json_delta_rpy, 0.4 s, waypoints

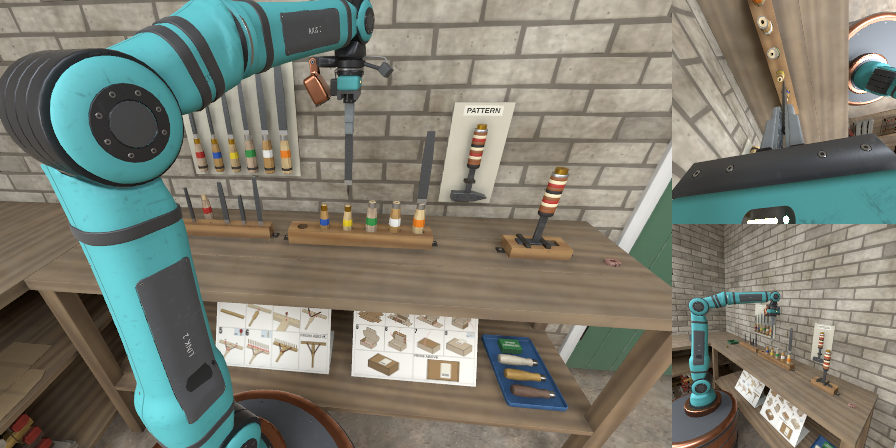R 432 -410 344, 0 1 -100, -90 44 0, 5. Camera -296 -140 507, 83 -26 -49, -31 -95 -1

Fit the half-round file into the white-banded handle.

{"arm": {"position": {"x": -41.9, "y": -131.8, "z": 9.4}, "rotation": {"roll": -0.4, "pitch": 0.3, "yaw": 2.4}, "grip": 0.00}}
